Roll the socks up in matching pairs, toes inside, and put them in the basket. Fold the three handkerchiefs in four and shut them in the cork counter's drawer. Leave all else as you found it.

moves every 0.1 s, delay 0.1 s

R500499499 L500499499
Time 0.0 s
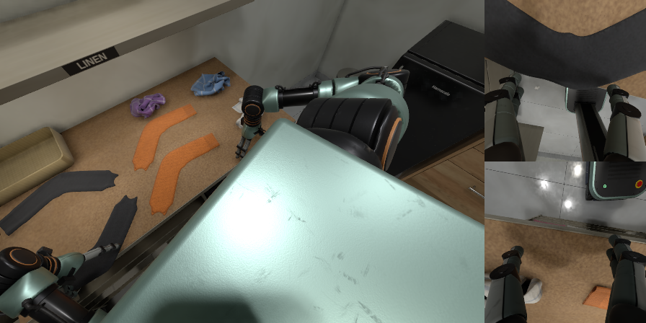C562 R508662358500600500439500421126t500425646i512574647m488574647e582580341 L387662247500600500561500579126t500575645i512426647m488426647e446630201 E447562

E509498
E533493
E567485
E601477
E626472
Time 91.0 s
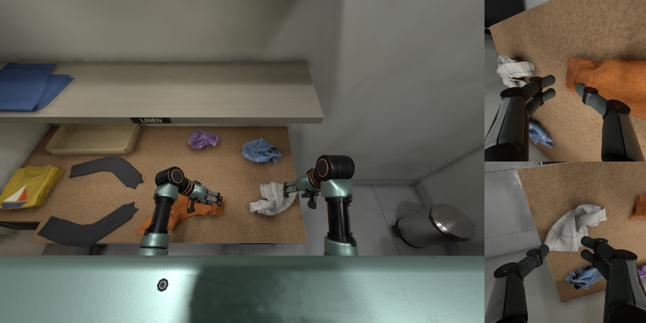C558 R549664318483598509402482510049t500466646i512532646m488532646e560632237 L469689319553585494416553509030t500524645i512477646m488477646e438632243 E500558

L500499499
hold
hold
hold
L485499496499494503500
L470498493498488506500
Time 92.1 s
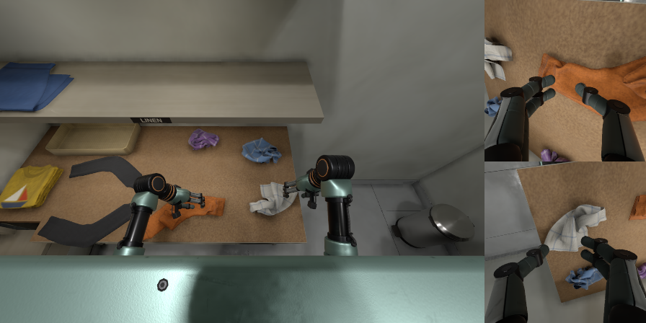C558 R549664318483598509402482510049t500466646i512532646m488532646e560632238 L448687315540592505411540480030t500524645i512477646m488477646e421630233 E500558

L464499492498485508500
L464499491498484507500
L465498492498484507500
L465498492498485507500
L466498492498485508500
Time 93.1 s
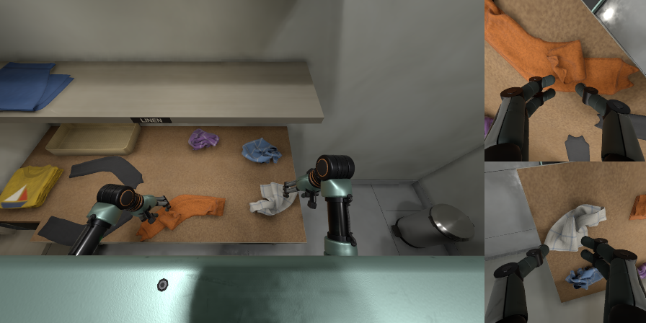C558 R549664318483598509402482510049t500466646i512532646m488532646e560632238 L415687309514598511424518437030t500524645i512477646m488477646e396618224 E500558

hold
hold
hold
hold
L505504500498493502500t500502500i500498500m500498500
L510510502495487504500
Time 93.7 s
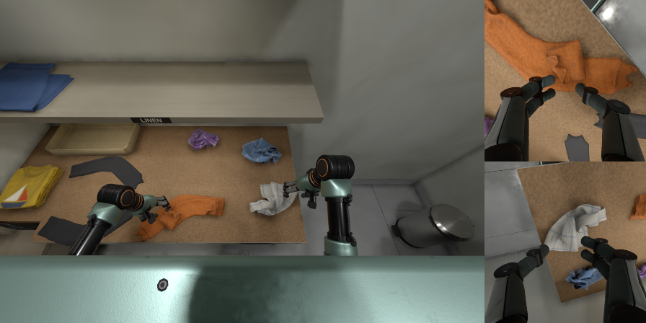C558 R549664318483598509402482510049t500466646i512532646m488532646e560632238 L415686309513598511424517437030t500524645i512477646m488477646e396618224 E500558

L513513503494484505500
L514512503493484506500
L513511502494484506500
L512511502495485505500
L507510501496491503500
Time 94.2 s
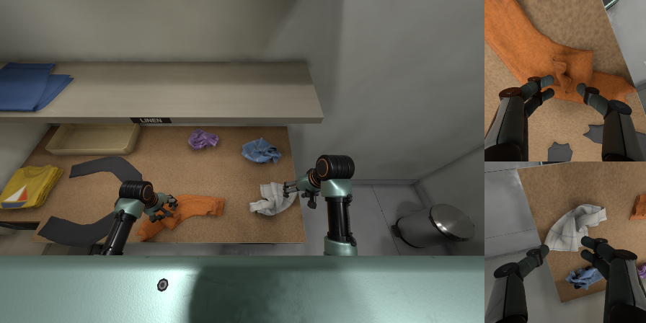C558 R549664318483598509402482510049t500466646i512532646m488532646e559632238 L421693310503600503442504418034t500526645i512475646m488475646e414627229 E500558

L503507500
L500506499
L499506499
L500505499
L501505499
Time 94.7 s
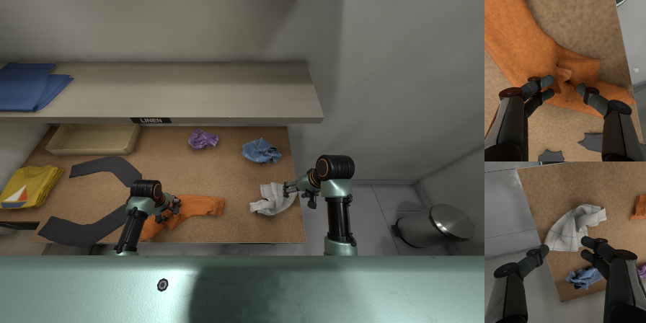C558 R549664318483598509402482510049t500466646i512532646m488532646e560632238 L422697311500600499449500414034t500526645i512475646m488475646e420629232 E500558

L501506499
L500505499
L500503499
hold
hold
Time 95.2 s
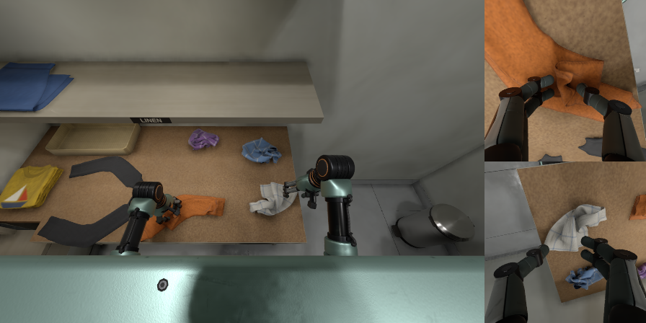C558 R549664318483598509402482510049t500466646i512532646m488532646e560632238 L422700311500600500449500414034t500526645i512475646m488475646e421630232 E500558

hold
L500498500t500495500i500505500m500504500
hold
L500498499t500495500m500504500
L500498499t500495500i500505500m500504500
Lt500495500m500504500
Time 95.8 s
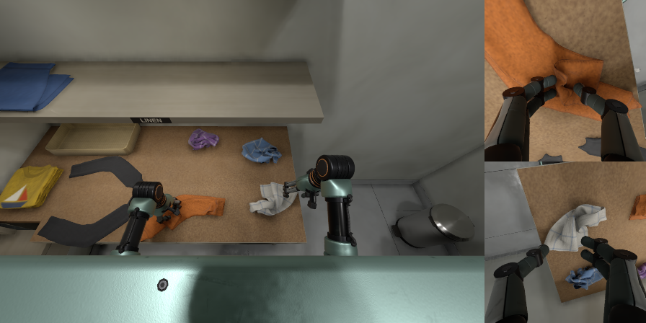C558 R549664318483598509402482510049t500466646i512532646m488532646e560632238 L422700311500600500449500414024t500521645i512480646m488479646e421630232 E500558

Lt500495500i500505500m500504500
Lt500495500i500505500m500504500
Lt500495500i500505500m500504500
Lt500495500i500505500m500504500
Lt500495500i500505500m500504500
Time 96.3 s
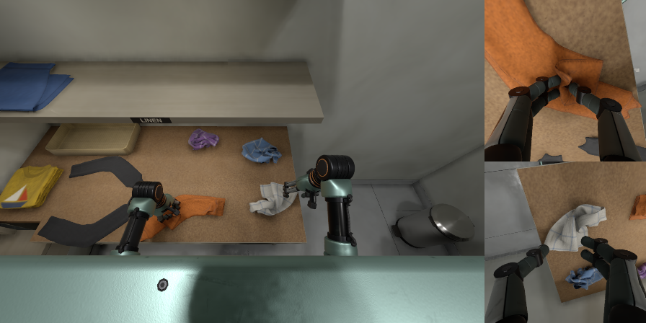C558 R549664318483598509402482510049t500466646i512532646m488532646e560632238 L422700311500600500449500414011t500513645i512486647m488485646e421630232 E500558

Lt500495500i500505500m500504500
Lt500495500i500505500m500504500
Lt500495500i500505500m500504500
Lt500495500i500505500m500505500
L501499499t500494500i500506500m500505500
Lt500498499i500507499m500506500
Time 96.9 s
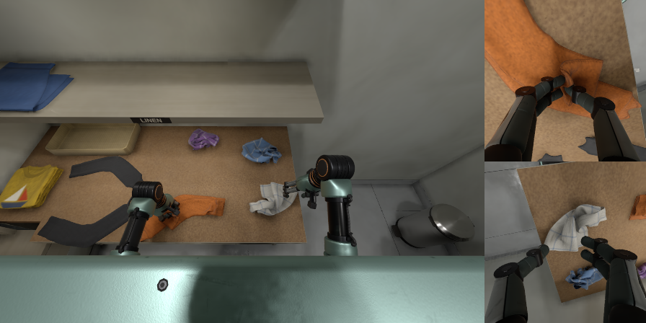C558 R549664318483598509402482510049t500466646i512532646m488532646e560632238 L422700311500600500449500414000t500507647i512492648m488490647e421630232 E500558

Li500508498m500507499
L500499499i500507498m500508499
Lt500495498i500504498m500503498
L499497498t500486494i500509495m500509495
L497494496t500477488i500516491m500516491
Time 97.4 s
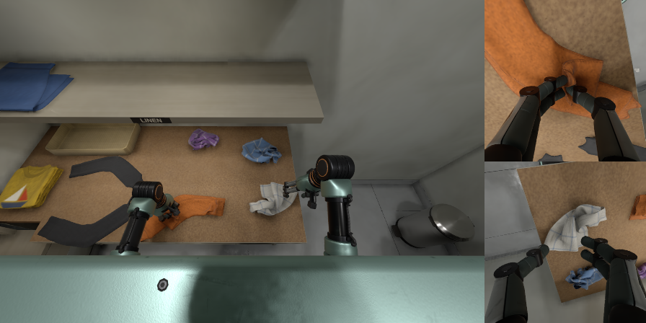C558 R549664318483598509402482510049t500466646i512532646m488532646e560632238 L422700311500600500449500414000t500509647i512495648m488493648e421630232 E500558

L496491495t500472483i500522488m500521489
L495490495
L495490495
L495490495
L495490495
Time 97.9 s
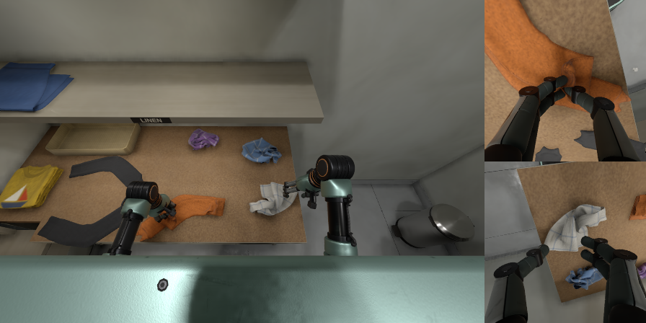C558 R549664318483598509402482510049t500466646i512532646m488532646e560632238 L420695309500600500449500414000t500507646i512496647m488494647e417628230 E500558

L495490495
L496492496
hold
hold
hold
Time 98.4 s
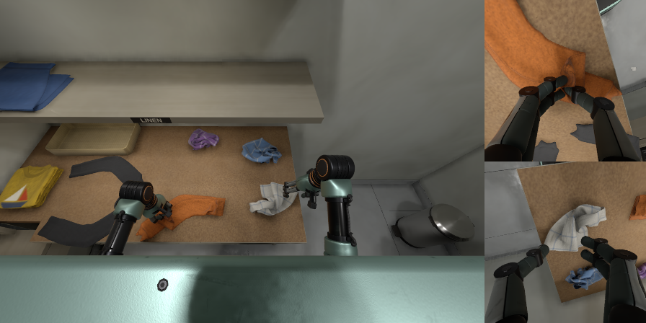C558 R549664318483598509402482510049t500466646i512532646m488532646e560632238 L418692307500600500449500414000t500507646i512496647m488494647e413627228 E500558

L495496498500502500500
L490493497500503500500
L487492497500504500500
L488492497500505500500
L488492496501505500500
L487492496501505500500
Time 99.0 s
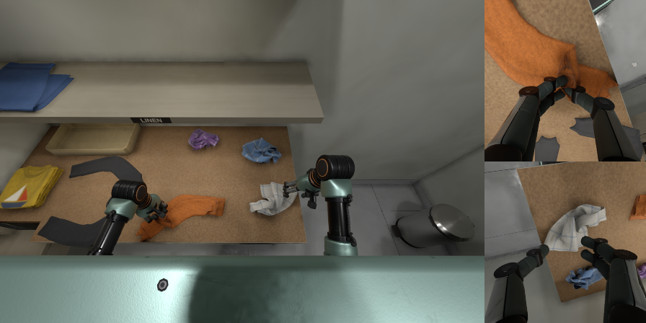C558 R549664318483598509402482510049t500466646i512532646m488532646e560632238 L414689307500600500444500417000t500507646i512496647m488494647e407624228 E500558

L487492497500505500500
L488493497500505500500
L490498496500504500500
L491502494500504500500
L491505494500504500500
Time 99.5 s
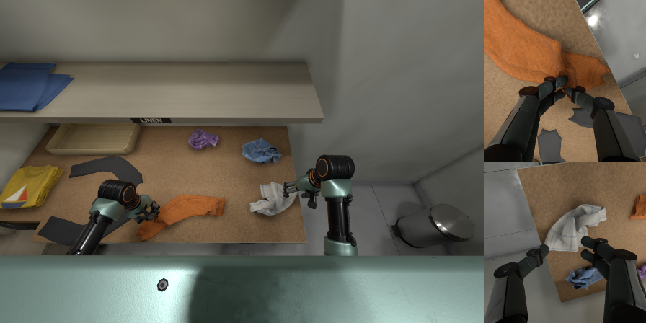C558 R549664318483598509402482510049t500466646i512532646m488532646e560632238 L407686305500600500437500422000t500507646i512496647m488494647e397619227 E500558

L491505494500504500500
L492505494500503500500
L492505494500503500500
L491506494500504500500
L491505495500504501500
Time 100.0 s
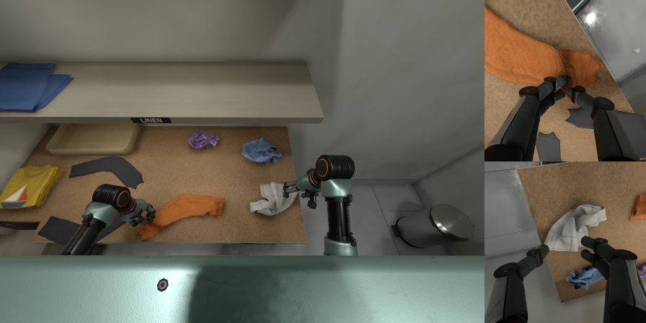C558 R549664318483598509402482510049t500466646i512532646m488532646e560632238 L402690302501600500432500427000t500507646i512496647m488494647e392615225 E500558

L491505494500504501500
L493505493500503500500
L496506493499501501500
L499508493498499502500
L501509493498498503500
